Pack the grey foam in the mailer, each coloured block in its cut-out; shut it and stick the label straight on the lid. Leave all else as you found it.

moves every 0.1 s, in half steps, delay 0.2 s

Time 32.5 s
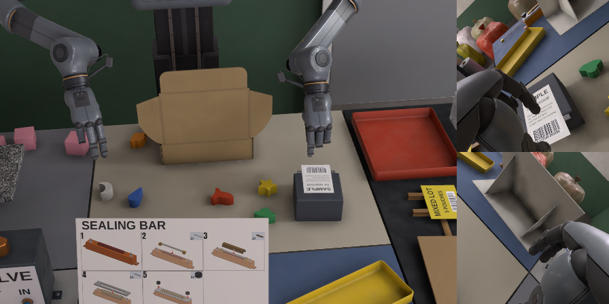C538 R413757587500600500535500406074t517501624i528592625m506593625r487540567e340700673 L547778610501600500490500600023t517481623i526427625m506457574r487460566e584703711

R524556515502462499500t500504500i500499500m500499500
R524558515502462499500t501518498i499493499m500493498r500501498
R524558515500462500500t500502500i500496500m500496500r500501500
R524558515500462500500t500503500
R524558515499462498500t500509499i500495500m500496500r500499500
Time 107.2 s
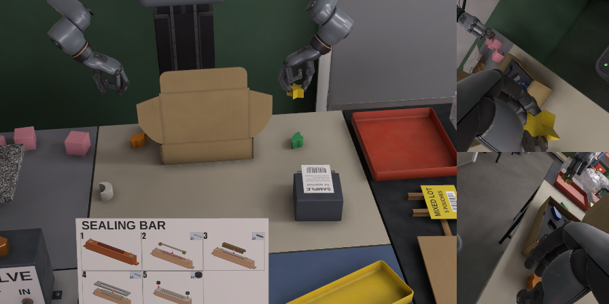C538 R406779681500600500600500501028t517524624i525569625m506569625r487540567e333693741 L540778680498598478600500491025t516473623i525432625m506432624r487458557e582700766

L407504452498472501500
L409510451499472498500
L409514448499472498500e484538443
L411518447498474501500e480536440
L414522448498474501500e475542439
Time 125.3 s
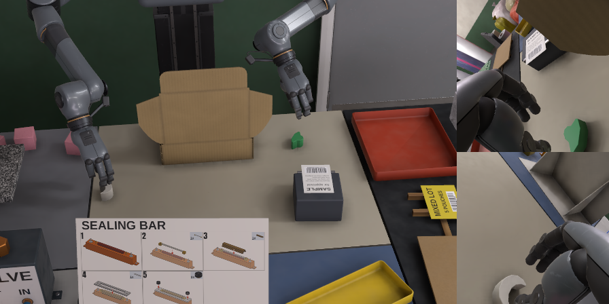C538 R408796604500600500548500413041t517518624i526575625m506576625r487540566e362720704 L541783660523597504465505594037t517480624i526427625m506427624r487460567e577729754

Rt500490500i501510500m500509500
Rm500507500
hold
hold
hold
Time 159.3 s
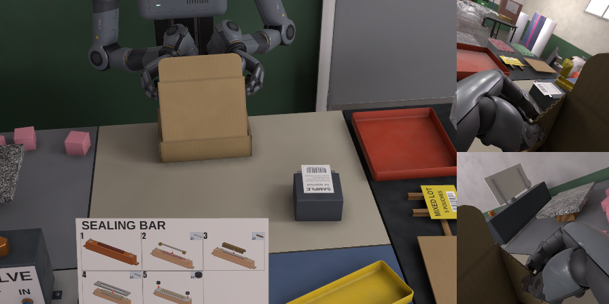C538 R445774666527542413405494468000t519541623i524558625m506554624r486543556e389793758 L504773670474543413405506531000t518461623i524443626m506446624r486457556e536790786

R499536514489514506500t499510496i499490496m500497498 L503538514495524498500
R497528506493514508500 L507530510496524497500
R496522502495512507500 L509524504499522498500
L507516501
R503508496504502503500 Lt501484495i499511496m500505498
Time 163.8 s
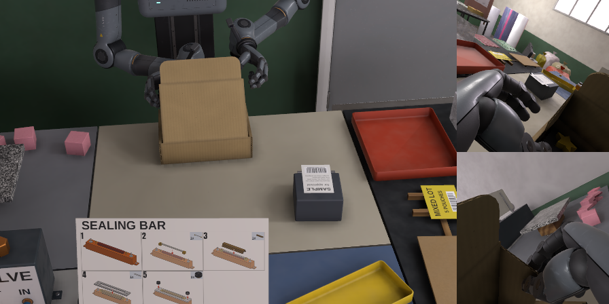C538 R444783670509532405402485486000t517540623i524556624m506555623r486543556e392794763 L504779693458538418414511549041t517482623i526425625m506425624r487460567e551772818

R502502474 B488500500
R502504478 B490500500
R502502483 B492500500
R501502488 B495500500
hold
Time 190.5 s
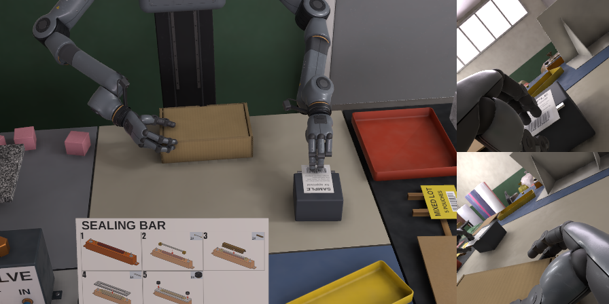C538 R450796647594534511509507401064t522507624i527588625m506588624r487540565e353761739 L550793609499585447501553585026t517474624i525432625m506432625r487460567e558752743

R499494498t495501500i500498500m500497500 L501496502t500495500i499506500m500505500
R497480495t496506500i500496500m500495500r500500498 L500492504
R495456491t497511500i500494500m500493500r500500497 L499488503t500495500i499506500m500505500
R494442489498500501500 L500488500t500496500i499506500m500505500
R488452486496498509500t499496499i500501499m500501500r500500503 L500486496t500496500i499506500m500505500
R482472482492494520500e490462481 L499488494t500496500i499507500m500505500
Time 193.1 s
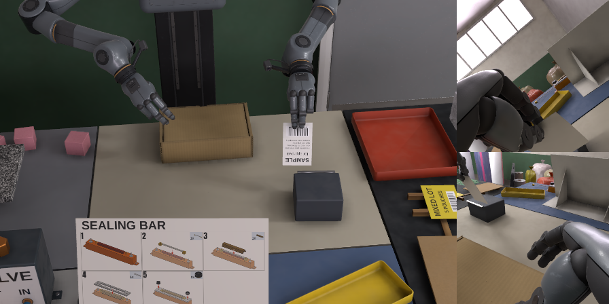C538 R448781655556582508527491404060t517508623i527585625m506585624r487541566e345745735 L535764619500583445500555583000t517461623i524448624m506448624r487459558e570735749

L431502561497496499500e506508515
L432502560
L431502559498498501500
L430502560496498500500
L431502561496498500500
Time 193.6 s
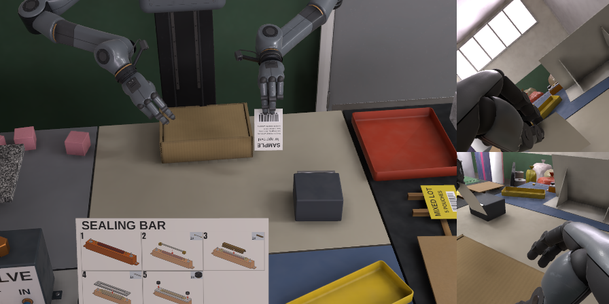C538 R448781655556583508527491404060t517508623i527585625m506585624r487541566e345745735 L517764636502582442498558582000t517461623i524448624m506448624r487458557e572739755

L431502561497498499500
L431502561497498499500e486524491
L431500561497498499500e482524487
L431500561497498499500e477528483
L432502560497498499500
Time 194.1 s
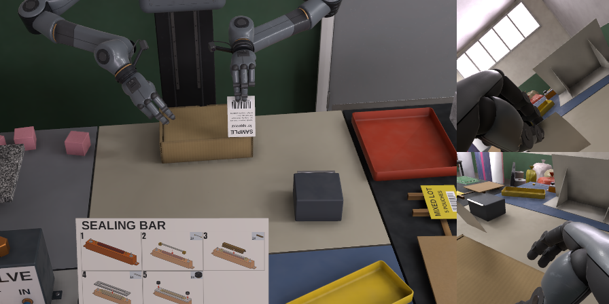C538 R448781655556583508527491404060t517508623i527585625m506585624r487541566e345745735 L499765652503579439496561579000t517461623i524448624m506448624r487458557e570746755

L431502561497498499500
L433502558498498501500
L437502556498498501500e460534476
L453500543497498499500
L469500527
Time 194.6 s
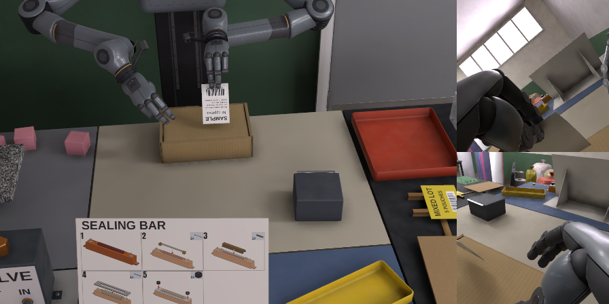C538 R448781655556583508527491404060t517508623i527585625m506585624r487541566e346745735 L481765669505578437494563577000t517461623i524448624m506448624r487458557e561755750

L484502513
L496500505
Lt502490497i499508497r500499499
L500500500
hold
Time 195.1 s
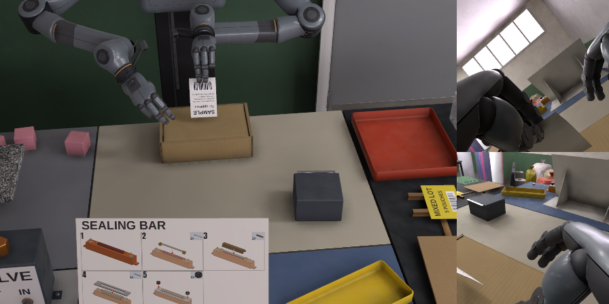C538 R448781655556583508527491404060t517508623i527585625m506585624r487541566e346744735 L473765676506577436494564576000t517461623i524448624m506448624r487458557e556759747

R502506504 L500504496496498500500
R505514509500498500500 L500510491493498499500
R507524517 L500518482486498499500
R509532522 L499526473478498498500
R509534522500498500500 L501532472476496497500
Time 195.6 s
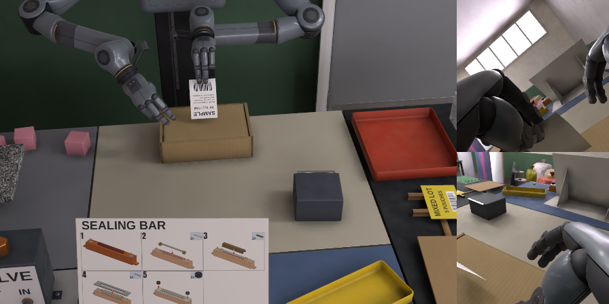C538 R448783656556583509528491404060t517508623i527585625m506585624r487541566e346745735 L473766675506575434493566575000t517461623i524449624m506448624r486457556e555760747

R507528514 L500532478478498498500
R503522505 L499532489486498499500e495506498
R501520502 L500534504493500499500
R500516500 L499532516496500500500
R500512500 L499532523496500500500
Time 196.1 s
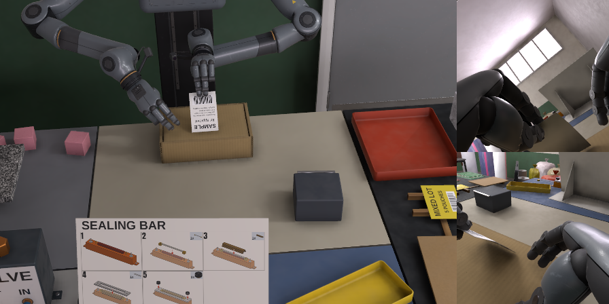C538 R450790660556583509529491405060t517508623i527585625m506585624r487541566e346750738 L473774668509562422493579561000t517461623i524449624m506448624r486457556e553763747

R498508501 L496534522496500500500
L497534520496500500500
L498534517496500500500
L499532514
L499528512497500499500e496506502
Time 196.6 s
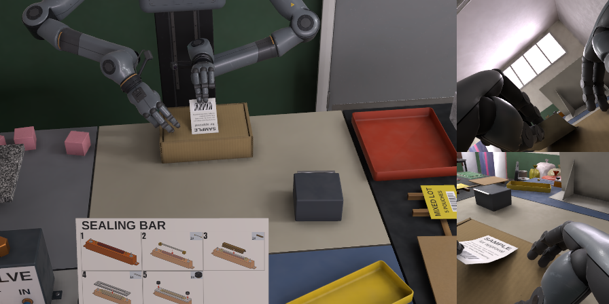C538 R450792661556583509529490405060t517509623i527585625m506585624r487541566e347751738 L473782674509558419493581558000t517461623i524449624m506448624r486457556e553766751

L498524510497500499500
Rt499499501m500500501 L498514505m500502499
L499506503500500500500
Rt499499500m500501501
Rt499498500
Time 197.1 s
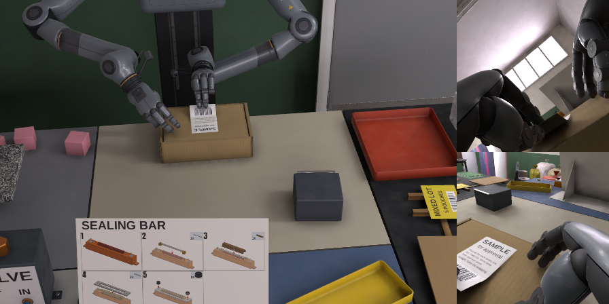C538 R450792660556583509529490405060t517509624i527585625m506585624r487541566e346751738 L472789676510556418493583555000t517461623i524449625m506448624r486457556e552768752

Lt502491497i499507497
Lt501496499i500503499m500501500
R500510500 L501498497t500501500i500499500m500499500
R500512500t499498499 L502496495507500501500t500501500i500499500
Rm500502500 L501496493514500501500t500502500i500498500m500498500
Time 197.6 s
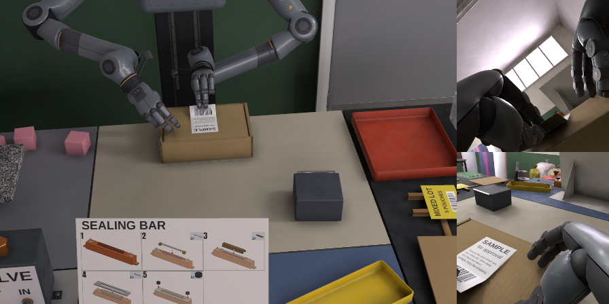C538 R450792660556583509529490405060t517509624i527585625m506585625r487541566e346751738 L472789676510556418493583555000t517461623i524448625m506447624r486457556e552769752

L503494492524500503500t500502500i500497500m500497500
L502494490531500504500t500505500i500495500m500494500r500500501
L502494490536500504500t500512500i501488500m500489500r500501505e503488492
Rm500502501 L501496488539500505500t500514500i501489500r500503506e501488488
L501498488537500505500t500512500r500502507e498490488
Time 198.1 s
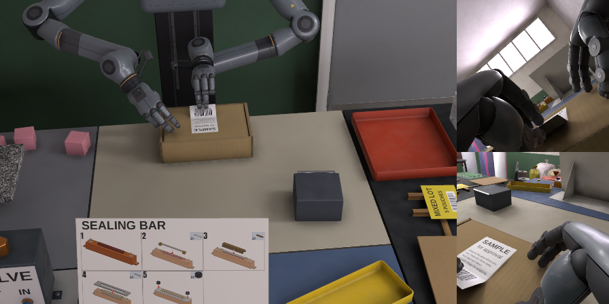C538 R450792660556583509529490405060t517508623i527585625m506585624r487541566e347751738 L472789675508571430492570571006t517466623i524444625m506442624r486457557e553768752

L501498488537500505500t499508500r500501505e497492486
L502498490537500505500r500500504e494492485
Rm500503501 L501500493539500505500t499503500e493492483
Rt498498501 L500502496538500503500t499502500
L502504495536500504500t499501500
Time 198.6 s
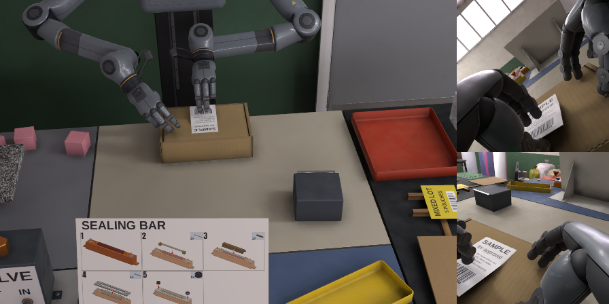C538 R450792660556583509529490405060t517508623i527585625m506585624r487541566e347751738 L473789673504591459489542590027t517478623i525434625m506434624r487460566e553765748

L501504493536500504500t500496500
L501506493534500505500t500494500
L500506491534500505500
L503506492536498504500e485488476
Rt498497499 L502506495524500503500
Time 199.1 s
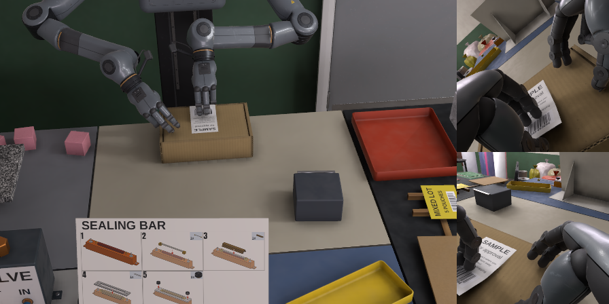C538 R450792660556583509529490405060t517509624i527585625m506585625r487541566e347751738 L473790673501600491488510599024t516475623i525434625m506434624r487460566e549763744

L500508496510500502500t501499500i500501500m500501500
Lt501494499i500504499m500503499r500500498
Lt501488498i500506499m500505499r500500497
L500508500t501488497
Lr500500497
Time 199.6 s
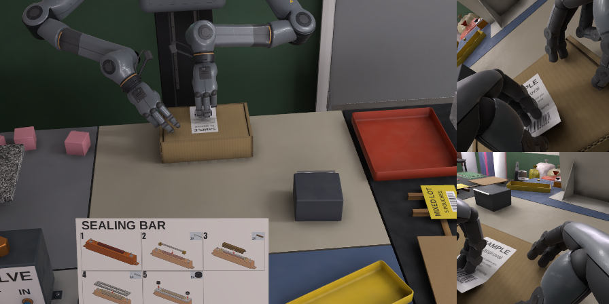C538 R450792660556583509529490405060t517508624i527585625m506586625r487541566e347751738 L473791673499600505488495599022t516473623i525436624m506434624r487460565e547762740

Lt501492498r500500497
L501508502t501498500i500499500m500501500r500500499
Lt501509502i501489501m500491501r500500502
L500508504t500519502i502481501m500484501r500500505
L499506507t500521501i502482500m500483501
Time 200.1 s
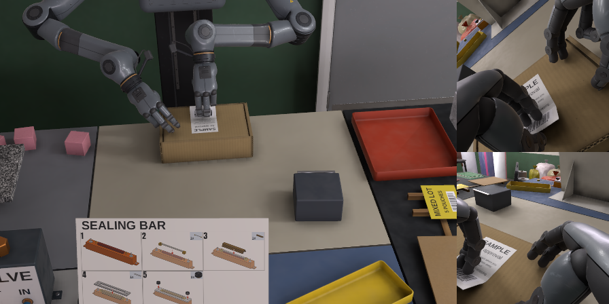C538 R450792660556583509529490405060t517508623i527585625m506585625r487541566e347751738 L473791673499600504488496599017t516469622i525437624m506434624r487460562e547762740

Rt498498500 L498504510t500522500i501485500m500487500
L498504510t499520499i501489500m500491500
R497512499t498501500m500503500 L499504507t499508499i501492499m500493499
L500504504t500499500m500496500
Rt499501500m500502500 L502504504t500496501i500498500m500498500
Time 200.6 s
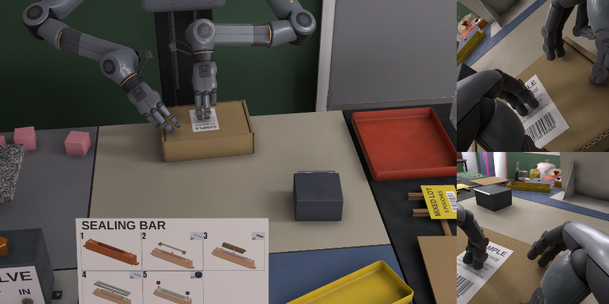C538 R450792661556583509529490405063t516506623i527585625m506586625r487541566e347751738 L472791675499600505488495599062t517494623i527415625m506415624r487460566e547762741

L500504504t500496500i500501500
Rt499502500 L500504504t500498500i500504501m500501501
Rm500501501 L500504504m500503501
Rm500500501 L499504503i500503500m500504500
Rt499503501 Lm500505500
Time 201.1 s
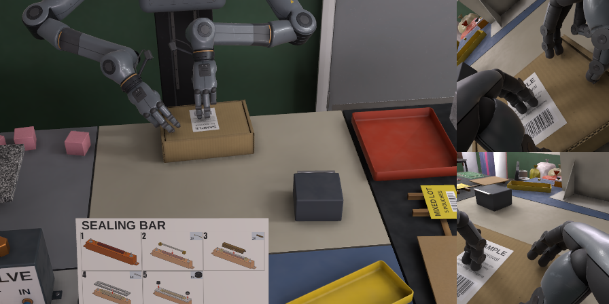C538 R450792661556583509530491405063t517506623i527585625m506587624r487541566e347751738 L472791677499600504488496599061t517490624i527414625m506411624r487460566e548763742

Rt499503500 L500504500i500501500m500504500
Lm500504500
hold
Rt499503500m500499500
Lt500499500i500502500m500502500
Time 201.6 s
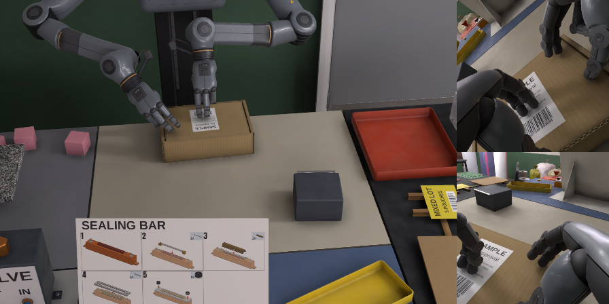C538 R450792661556583509530490405062t517507624i527585625m506586625r487541566e347751738 L472791677500600505488495599057t517490624i527416625m506417624r487460566e548763742

L501496497t500493500i499508500m500507500
L501484497t500488500i499512500m500512500
Rt499504500 L503478496500508500500t500489500i499512500m500512500
Rm500499500 L506480495500516500500t500490500i499510500m500506500
L510488493498524501500t500496500i500505500m500505500
L512498493498530501500t500497500i500504500
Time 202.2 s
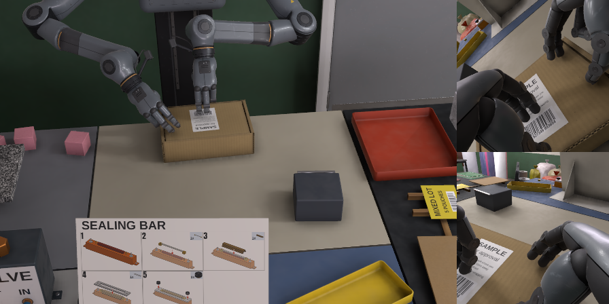C538 R450792661556582509530490405062t517507624i527585625m506586625r487541566e347751738 L472788677500600505490495599036t517480624i526427625m506429624r487460566e548762742

Rm500498500 L514504493498532501500t500499500i500501500m500500501
L514504493497532504500t500496499i500503499m500501499
L511506494499530503500t500499500i500501500m500501500e530484518
Rt498504500 L509508495499526503500t500498500i500501500e523484513
L506512495498518501500t500494499i500503500m500503500r500500498
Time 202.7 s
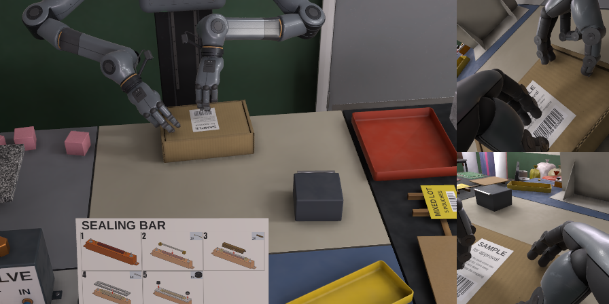C538 R450792661556582509530490405061t517508623i527585625m506586624r487541566e347751738 L475787676500600503517497599025t517475624i525434624m506433625r487460566e556759746

Rm500497500 L504518495500508500500t500499500i500499500m500500501r500500501
Rt498505500 L504520498500504500500m500499500r500500501
L501518497
L499512498
L499506498
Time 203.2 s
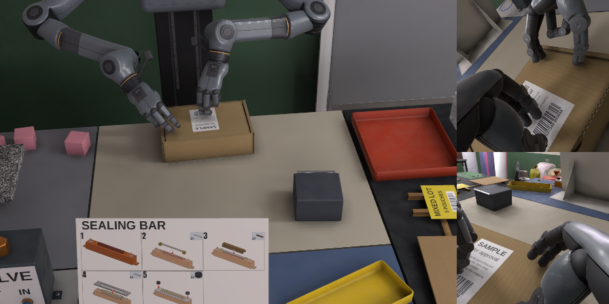C538 R450792661556582509530490405061t517508624i527585625m506586624r487541566e347751738 L477790675500600502531498595021t517471623i525434624m506434625r487460567e559757748

hold
hold
Rm500496500 L490506498
L480508497
L468508494i500499501m500499501
L461506491i500498501
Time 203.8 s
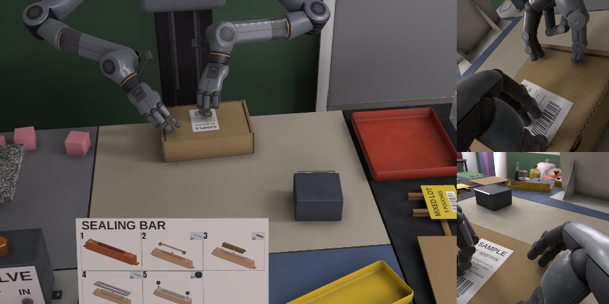C538 R450792661556583509529490405060t517508624i527585625m506586624r487541566e347751738 L477791675500600502531499595021t517472623i525435624m506434624r487460567e559758748

L465506480
Rt499503500 L477508469i500497501m500498501
L497508463i500496501
R499512498 L513508464m500497501
L532508479i500495501
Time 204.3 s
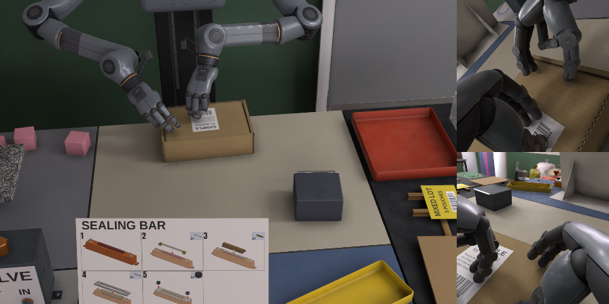C538 R450792661556583509529490405060t517509624i527585625m506586625r487541566e347751738 L469791671500600502531498595020t517472623i525436624m506435624r487460567e552759743

L544508493i500495501m500497501
Rt498502500 L545510490i500496501m500497501
L537510480m500498501
L522510468
L508510460
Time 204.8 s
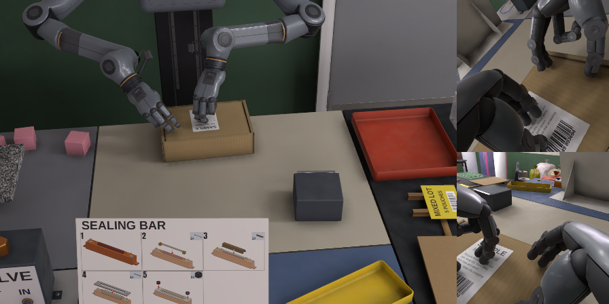C538 R450792661556582509529490405059t517509624i527585625m506585625r487541566e347751738 L475791666499600501531499595023t517472623i525433625m506433625r487460567e555757744

Rt498501500 L485510467
L466510479m500498501e473500474
L460512489e474500476
Rt498501500 L466512495i500496500
L478512498
